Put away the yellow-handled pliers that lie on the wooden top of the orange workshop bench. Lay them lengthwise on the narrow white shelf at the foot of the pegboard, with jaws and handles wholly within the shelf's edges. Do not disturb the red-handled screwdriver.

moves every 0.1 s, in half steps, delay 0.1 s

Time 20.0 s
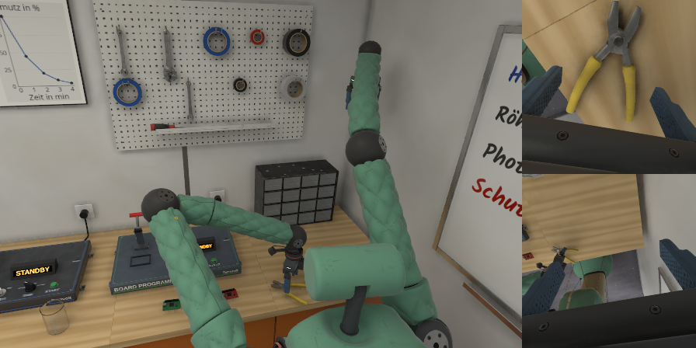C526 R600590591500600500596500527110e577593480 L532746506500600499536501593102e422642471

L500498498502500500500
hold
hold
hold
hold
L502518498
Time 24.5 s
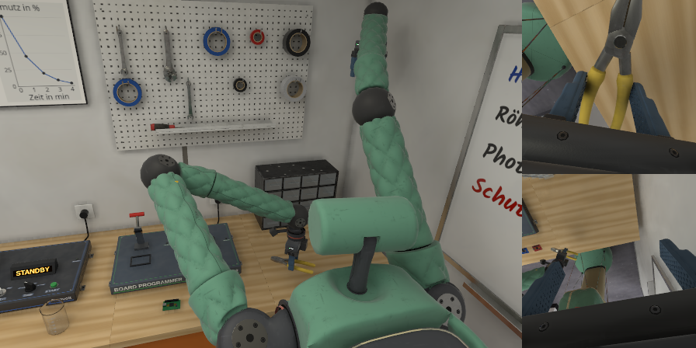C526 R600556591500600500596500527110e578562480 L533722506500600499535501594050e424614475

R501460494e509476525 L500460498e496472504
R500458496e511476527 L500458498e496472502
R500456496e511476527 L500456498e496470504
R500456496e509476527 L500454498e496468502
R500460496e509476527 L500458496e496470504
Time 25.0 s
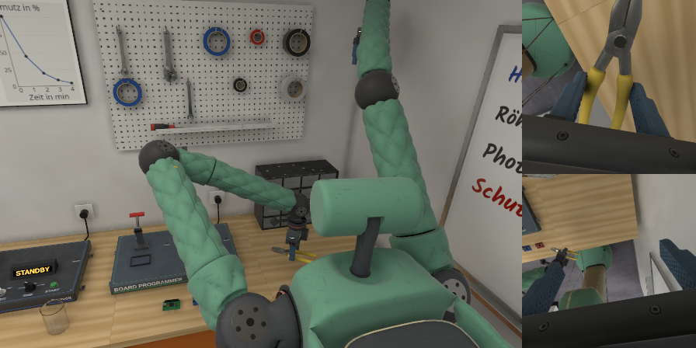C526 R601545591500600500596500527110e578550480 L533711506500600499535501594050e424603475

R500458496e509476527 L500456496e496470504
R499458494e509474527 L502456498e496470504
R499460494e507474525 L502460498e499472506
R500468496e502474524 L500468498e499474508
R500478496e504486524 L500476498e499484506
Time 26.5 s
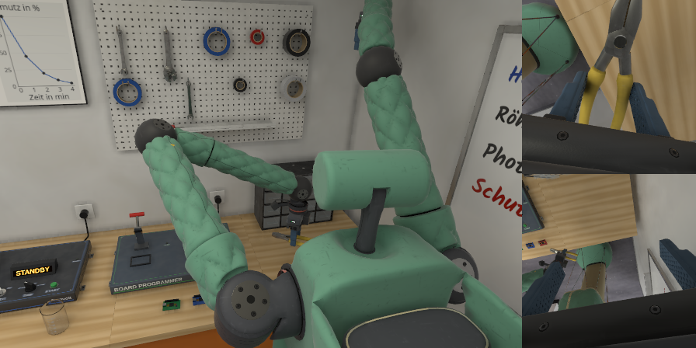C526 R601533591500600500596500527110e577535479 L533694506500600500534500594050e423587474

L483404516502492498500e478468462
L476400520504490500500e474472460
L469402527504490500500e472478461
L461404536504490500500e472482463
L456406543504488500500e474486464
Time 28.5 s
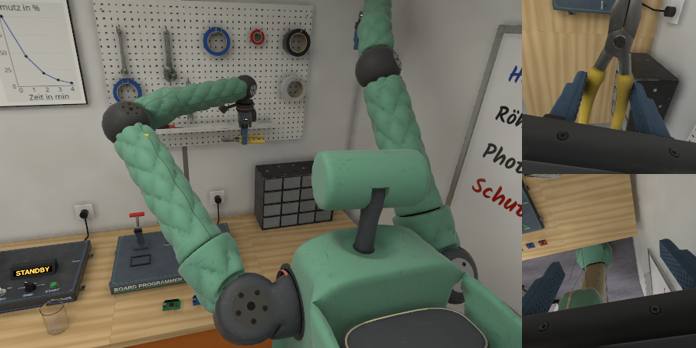C526 R600532590500600500596500527110e577535479 L480619570498599515487485598050e413570453

L451472589504490502500e546522560
L453478591504492502500e553526565
L455480593504492502500e559532573
L459484592504492502500e566538578
L464488586e572542581
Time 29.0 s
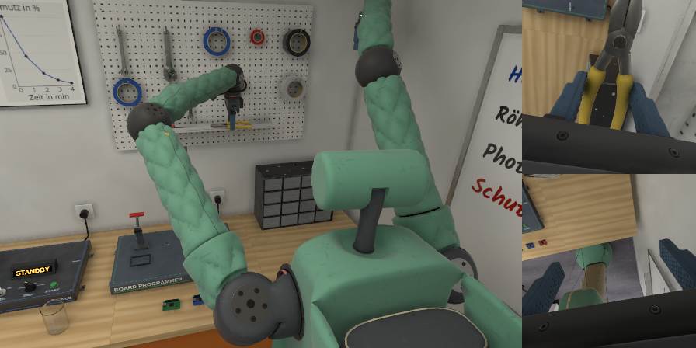C526 R600532591500600500596500527110e577535478 L467613593496598517479482596050e423573465

L472492579e578548583
L477494569e580550579
L484498558e582552574
L488498543e577550567
L493498533e574546559
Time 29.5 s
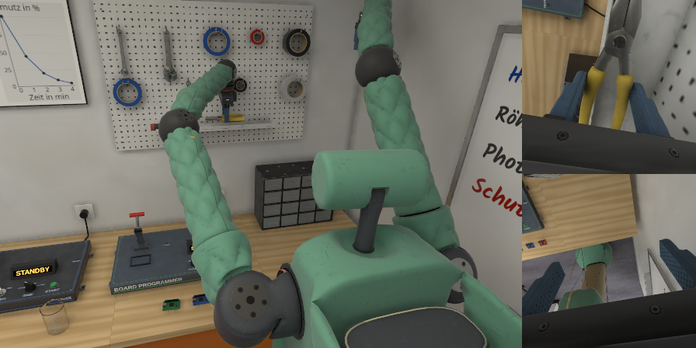C526 R600533591500600500596500527110e576535478 L458612616496598518477481595050e439581480

L498500516
L500498502
hold
L501496494
hold
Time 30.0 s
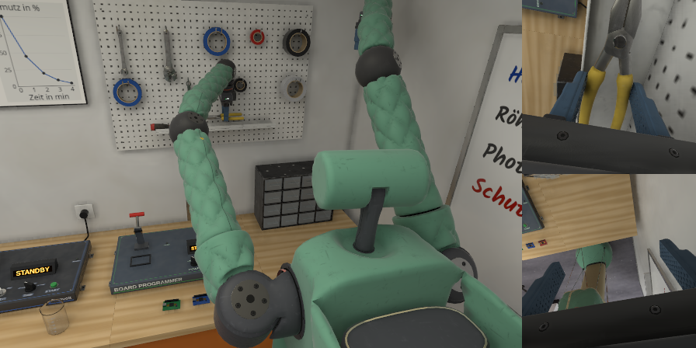C526 R601532591500600500596500527110e576534478 L457612620495598519477481595050e445583484

L497502506
L492508521
L494520523
L497532514
R502498496 L496530502
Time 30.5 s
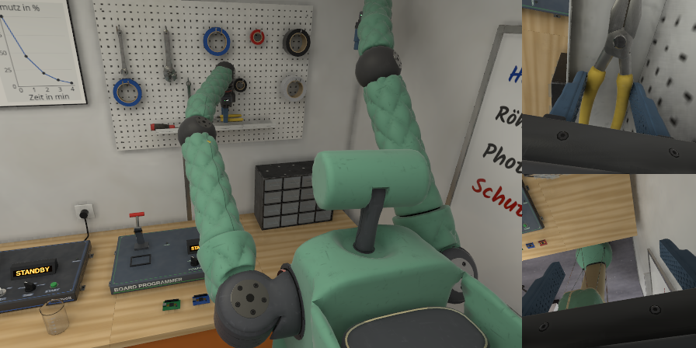C526 R600533591500600500596500527110e576534478 L456616625496598518477481595050e450588489

L495524494
L497510490
L499500490
hold
hold
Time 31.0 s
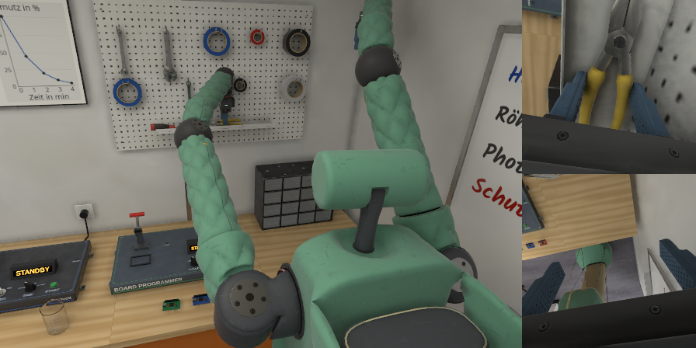C526 R601532590500600500596500527110e576534478 L455620625495598519477481595050e448590489

L504500496500500500510
L504500496500500500509
hold
hold
L502500496
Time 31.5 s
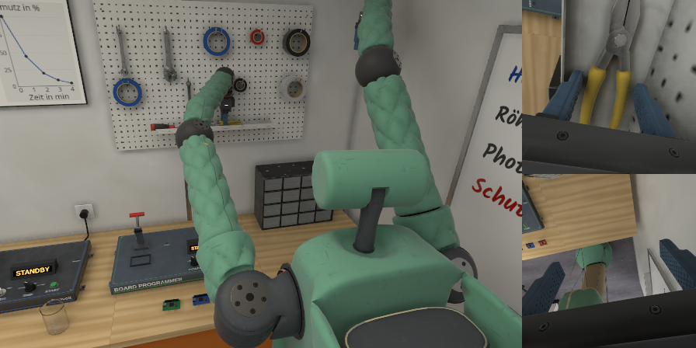C526 R600532591500600500596500527110e576534478 L455620625495598518477481596058e448590489

L502492496
L501478494
L505464485
L507456473e531498511
R499496492 L510462455e497484490
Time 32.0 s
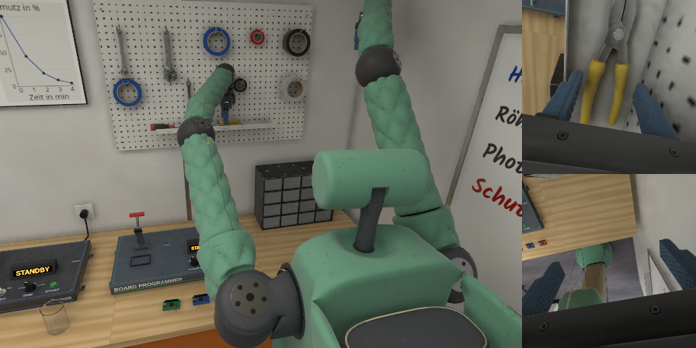C526 R601533591500600500596500527110e577534478 L456615624495598518477481595059e449589489

L516474434502500500540e457478470
L520486416500500500540e440478458
L523488407500500500540e441478454
L525490409500500498531e450480457
L526492419
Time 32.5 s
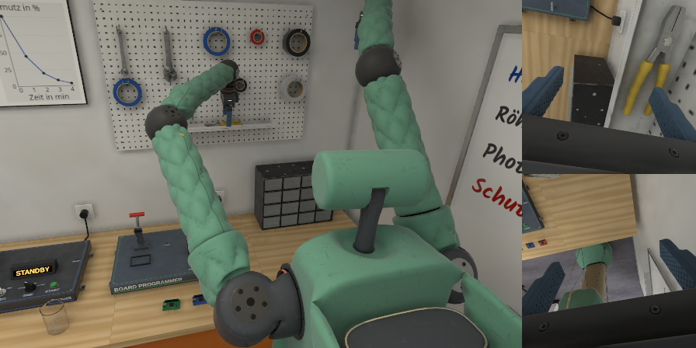C526 R600532590500600500596500527110e576534478 L461610604495598520477480595108e432576473

L525492429
L522492438
L517492448e487496487
R504498496 L512492459
L509494473
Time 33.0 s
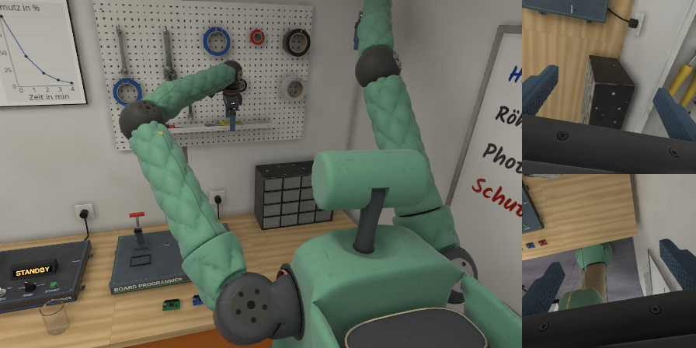C526 R600532591500600500596500527110e577535479 L466609588495598519477480595110e420571460

L505496487
hold
hold
hold
hold
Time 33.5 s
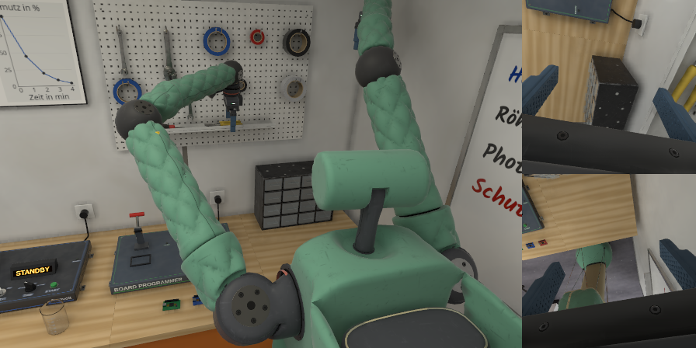C526 R600532591500600500596500527110e577535479 L466609586496598519477481595110e419570458

L504494496
L506494495
hold
hold
hold
hold
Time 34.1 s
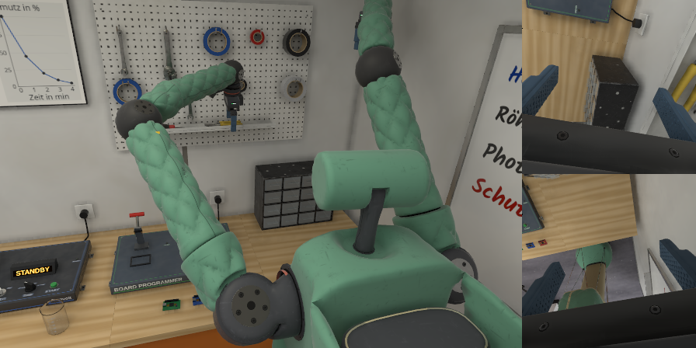C526 R600532590500600500596500527110e577535478 L467608585496598519477481595110e419570458

hold
hold
hold
hold
hold
hold
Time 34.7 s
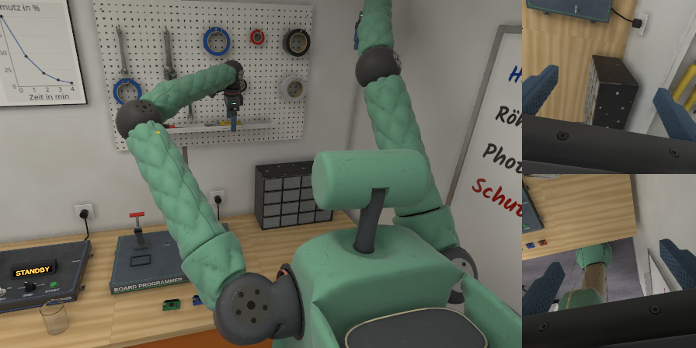C526 R600532590500600500596500527110e577535478 L467608585496598519477481595110e419570458

hold
hold
hold
hold
hold
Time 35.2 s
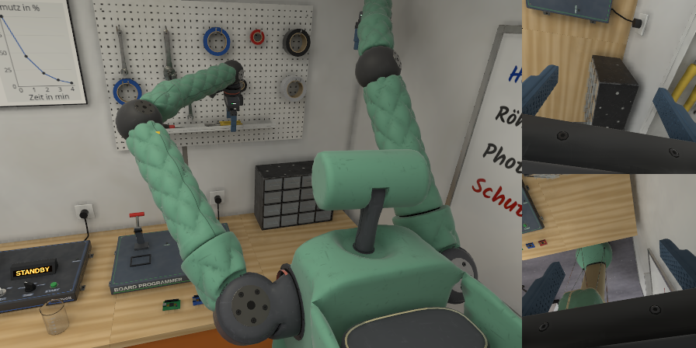C526 R600532590500600500596500527110e577535478 L467609585496598519477481595110e419570458

hold
hold
hold
hold
hold
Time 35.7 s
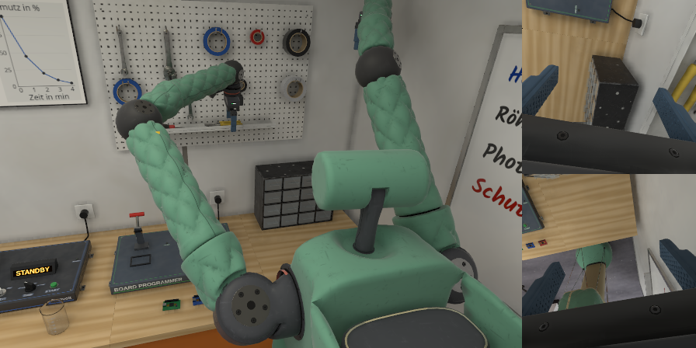C526 R600532590500600500596500527110e577535478 L467609585496598519477481595110e419570458

done
